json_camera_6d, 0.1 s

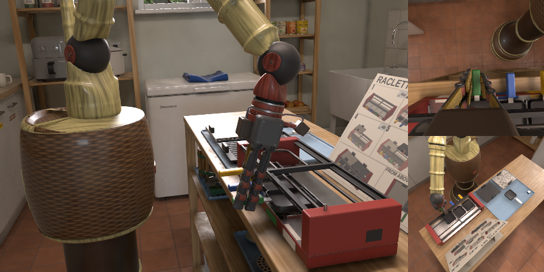R 83 126 791, -21 95 22, -17 -26 95, 19. Camera 408, -4 -96 -28
{"arm": {"position": [0.083, 0.126, 0.791], "rotation": [-0.962, -0.167, -0.218, -0.171, -0.259, 0.951], "gripper": 0.019}}

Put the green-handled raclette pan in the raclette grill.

{"arm": {"position": [0.086, 0.127, 0.791], "rotation": [-0.962, -0.166, -0.218, -0.171, -0.260, 0.951], "gripper": 0.000}}
